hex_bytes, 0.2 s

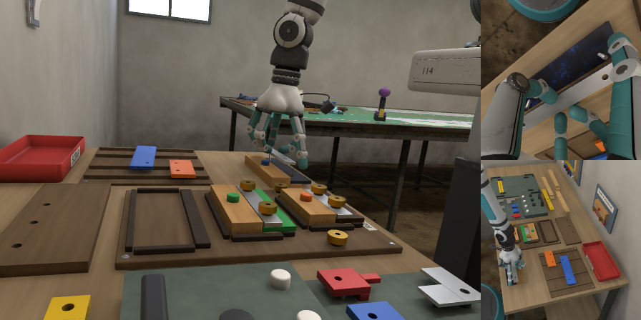R 84 159 767, -7 100 -2, -96 -7 -25, 23, tips 0 -20 133, 94 -30 143, 11 15 133, -11 15 133, -102 -34 138. Base. Camera 195, 2 23 97, 100 -8 0

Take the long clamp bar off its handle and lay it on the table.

68695F80F8387FC7FDF1F800800800800800800800800800800800800800800800800800800
